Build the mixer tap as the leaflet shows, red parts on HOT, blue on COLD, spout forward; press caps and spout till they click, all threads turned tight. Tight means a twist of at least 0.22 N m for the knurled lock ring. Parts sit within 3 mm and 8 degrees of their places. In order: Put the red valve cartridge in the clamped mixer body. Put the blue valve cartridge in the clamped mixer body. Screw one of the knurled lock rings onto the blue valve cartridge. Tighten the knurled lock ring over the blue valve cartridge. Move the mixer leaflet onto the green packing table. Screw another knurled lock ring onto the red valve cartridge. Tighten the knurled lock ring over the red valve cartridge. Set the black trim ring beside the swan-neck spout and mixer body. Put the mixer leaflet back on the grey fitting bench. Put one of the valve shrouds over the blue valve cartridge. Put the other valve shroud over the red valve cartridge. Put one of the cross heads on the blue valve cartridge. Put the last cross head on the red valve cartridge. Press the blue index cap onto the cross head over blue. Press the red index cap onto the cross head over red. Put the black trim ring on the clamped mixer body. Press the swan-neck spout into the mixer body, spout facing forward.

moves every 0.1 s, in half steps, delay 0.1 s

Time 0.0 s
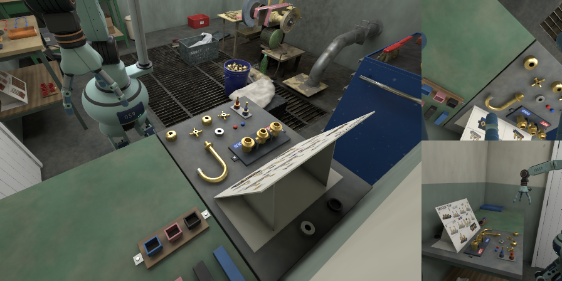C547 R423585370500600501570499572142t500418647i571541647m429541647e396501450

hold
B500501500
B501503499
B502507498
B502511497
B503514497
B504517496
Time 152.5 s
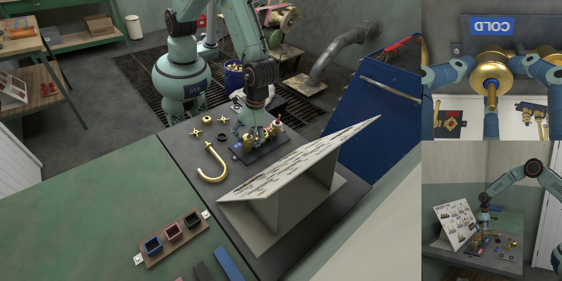C547 R537633378500600500599500511041t500471646i524514646m475513646e502519441

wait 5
Rt500507498i491494497m510494496
Rt500502499i497498499m503498499
Rt500499500i501501500m499501500
Rt500497500i503502500m497502500
Rt500495500i504503500m495503500
Rt500491500i507504500m493504500
Rt500494500m495503500
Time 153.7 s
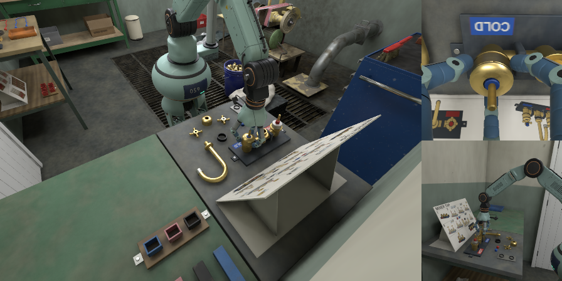C547 R537633378500600500599500511050t500467646i528516646m471516646e502519441

Rm497502500
R500494500
R498474501
R497452503
R491434510
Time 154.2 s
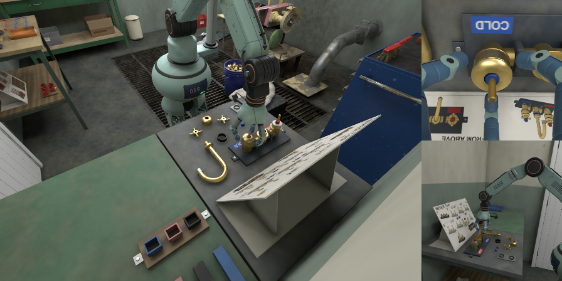C547 R537629378500600500599500511060t500462646i533519646m467518646e502518441

R479426522
R459434546
R439450569
R425470583503498501500
R422490589
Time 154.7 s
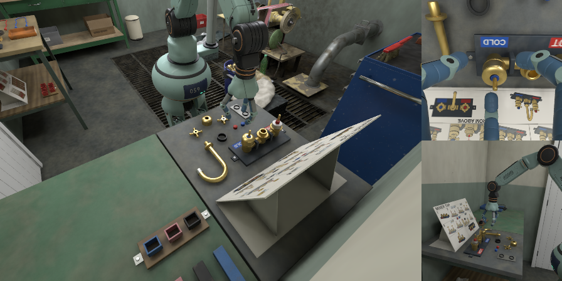C547 R526613390500600499599500511060t500462646i533519646m467519646e494503453

R421510592501498502500
R421526588501498502500
R425544583
R435560575503498501500
R449578558
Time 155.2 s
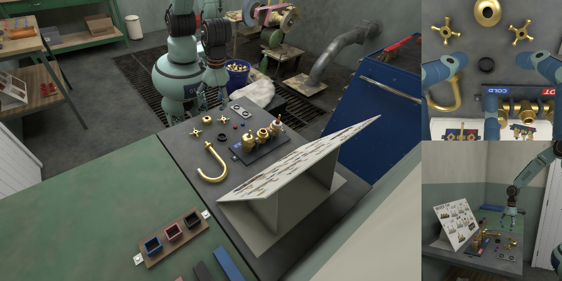C547 R505619414500600500599500513060t500462646i533519646m467519646e484491467

R465586540
R483572521
R493552510
R496526502
hold
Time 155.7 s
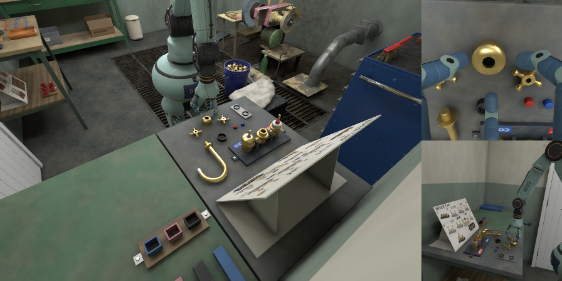C547 R498637422500600501599500514060t500462646i533519646m467519646e485496459

hold
R502502499
R499520498
R498538496
R498544496497498499500
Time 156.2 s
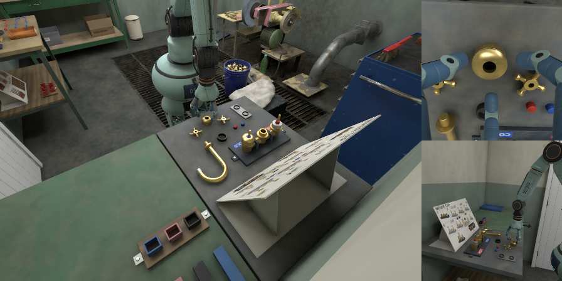C547 R498640421500600501599500514060t500462646i533519646m467519646e486498457

R498540496t500505500i496497500m505498500
R497524499t500502500i498498500m503499500
R500508500500500500500t500511497i487492496m514492496
Rt500504500i497498500m504498500
Rt500503501i497499501m503498501
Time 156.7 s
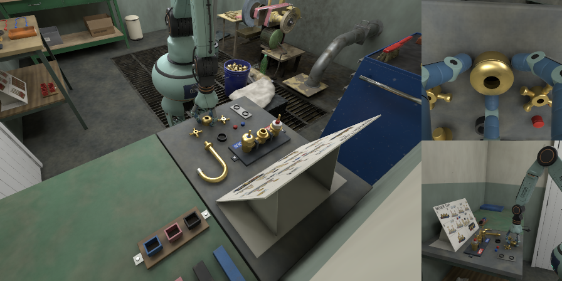C547 R498647421500600500599500514045t500469645i526515645m474515645e488503451

Rt500503500i496498500m504498500
Rt500514495i482490493m518490492
Rt500523489i471483484m529484483
Rt500521491i474485486m526485485
Rt500518492i476486487m524487487
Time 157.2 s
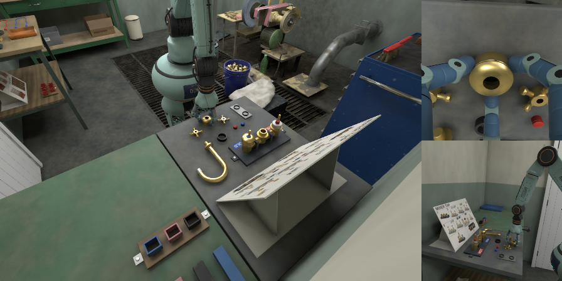C547 R498647421500600500599500514040t500471645i524514645m476513645e488503451

Rt500517493i477487488m523487488
Ri478487489m522488489
Rt500516494i479487489
R500494500m521488489
R505474498
R517450495m521488490
R543426488
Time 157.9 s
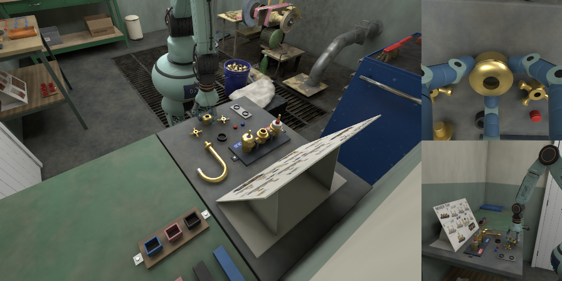C547 R499643420500600500599500515040t500471645i524514645m476513645e487501452

R570416480500502500500
R591418473
R604428469502502499500
R608438467502502499500
R612446466
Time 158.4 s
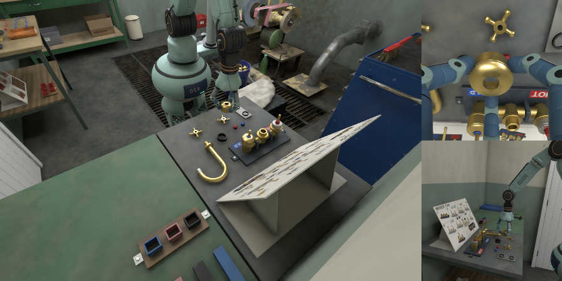C547 R521622414500600500599500513040t500471645i524514645m476513645e490495464

R618452465500502500500
R618460465
R617470463501502497500
R615484464501502497500
R598508470
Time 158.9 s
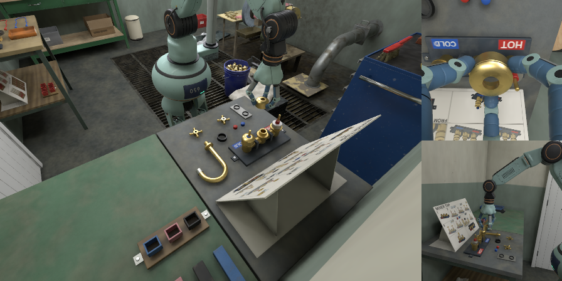C547 R553611405499600500599501511040t500471645i524514645m476513645e503501461

R575530478
R542546486t500516494i480487490m521489490
R517556495
R504556498
R500546500
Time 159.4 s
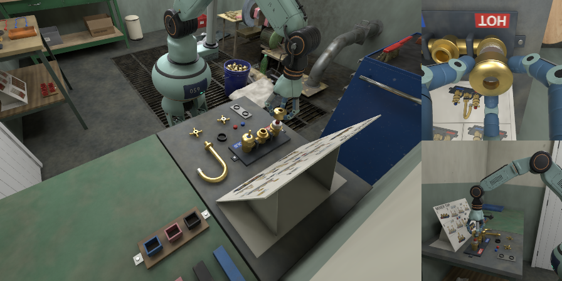C547 R567622400499600501599501511040t500471645i524514645m476513645e514514454

R498526501
hold
hold
hold
R502500499
R503504497
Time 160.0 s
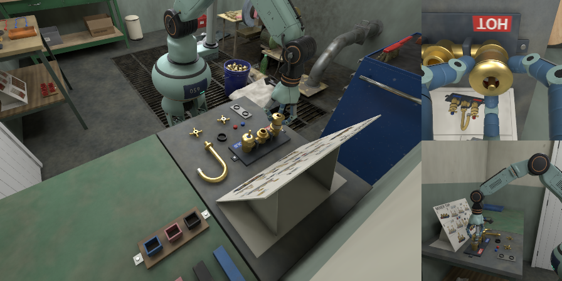C547 R567626401500600500599500511040t500471645i524514645m476513645e516516453

R503508497501502502500
R501512497
R502512499
R500510500
R500510500
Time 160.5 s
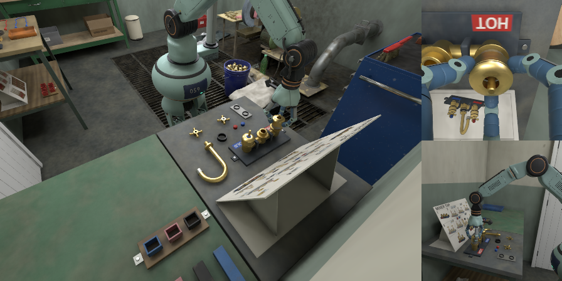C547 R568629400499600501599501510040t500471645i524514645m476513645e517519452

R500512500
R500512500
R500512500
R500512500
R500510500
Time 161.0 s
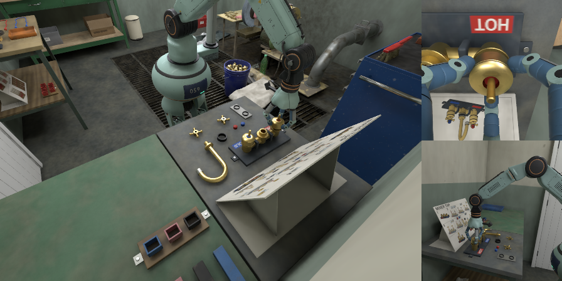C547 R568632400499600501599501510040t500471645i524514645m476513645e518520451

R500510500
R500500500
hold
hold
hold
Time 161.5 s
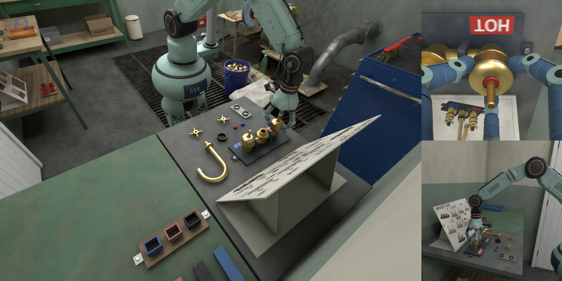C547 R568633400499600501599501510040t500471645i524514645m476513645e518520451

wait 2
Rt500513495i484489492m516491493
Rt500505499i494496498m507497498
Rt500499500i501500500m499500500
Rt500497500i502501500m498501500
Rt500495500i504502500m496502500
Rt500493500i506504500m493505500
Ri506504501m493505501
Rt500497501m495503501
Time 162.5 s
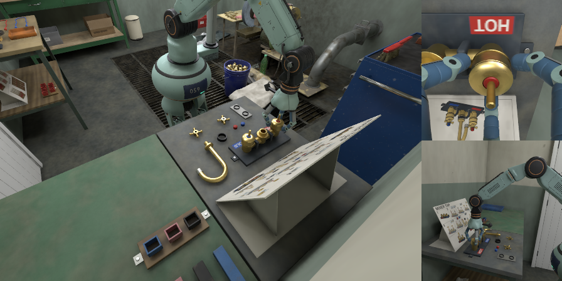C547 R568633400499600501599501510053t500464646i530517646m471517646e518520451

R500498500
R500478500
R498452501t500504500i496498500m504498500
R487430501498498501500t500512500i490494500m510494500
R472420501500494500500t500512500i490494500m510494500
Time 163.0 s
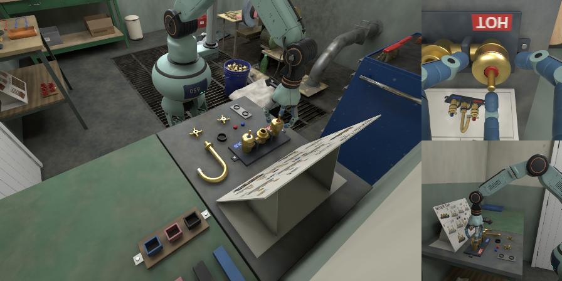C547 R567626400499600500599501510056t500464647i531518646m469518646e516518452

R442426502500488500500t500503499i496498499m504498499
R409446501500482500500t500511496i486492495m514492495
R386470500500476500500t500504499i496498499m504498499
R375492503501474502500t500512497i488493496m512493496
R373510504501476502500t500497502i504502503m496503503
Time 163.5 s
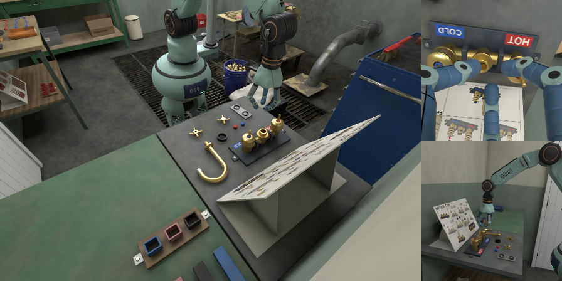C547 R546611400500600499597500526026t500478645i518510644m482510644e503503459

R374520501501476502500
R378528502501476502500m494504503
R378538502501476502500
R380548501499476503500
R389556501499476503500
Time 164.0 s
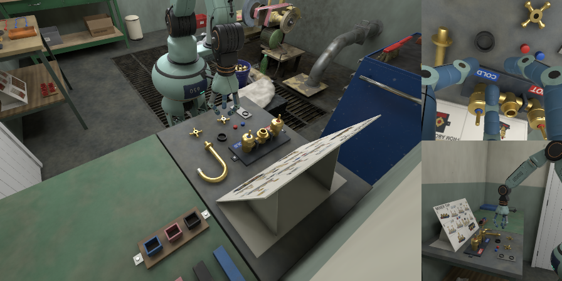C547 R511619400500600500588500547033t500475646i521512647m479512647e488496460

R402568502501478502500
R417578500500482500500
R447572499498490501500
R478556499
R494530501
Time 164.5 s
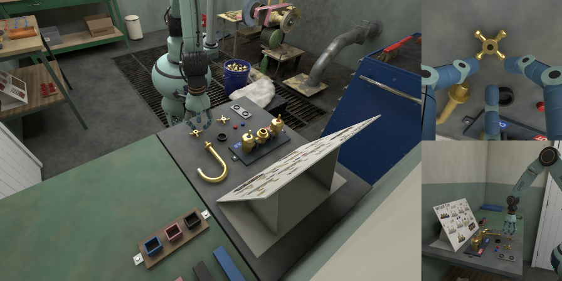C547 R490637401501600500580500560033t500475646i521512647m479512647e481502450

R500510500
hold
hold
R500518500
R497534499
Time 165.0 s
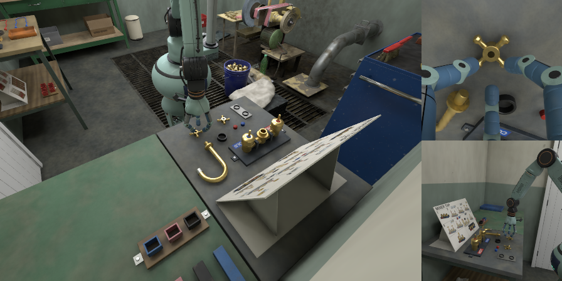C547 R490640400500600499580500560033t500475646i521512647m479512647e481504447

R497540499
R497534499501500502500t500504500i495497500m504497500
R498520501
Rt500504500m504497500
R500500500t500504500i495497500m505498500
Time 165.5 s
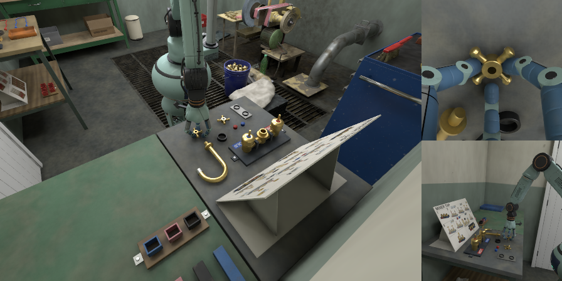C547 R489648401499600500580501560026t500479646i518510647m482510647e482509442

Rt500504500i499500500m505498500
Rt500499500m505498500
Rm505497500
R500502500m505497500
Rm505497500
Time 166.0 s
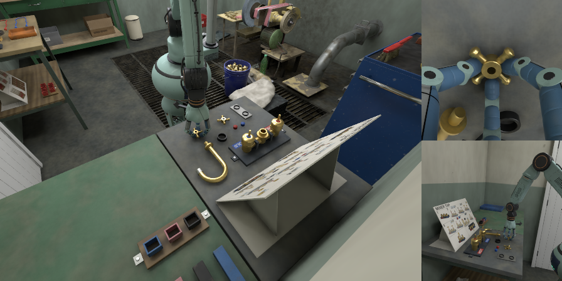C547 R489648400499600500580501560021t500479647i517510647m488507647e482509442

Rm505497500
Rm505497500
Rm505497500
Rt500503499i495497498m503498498
Rt500507498i491495496m506496495
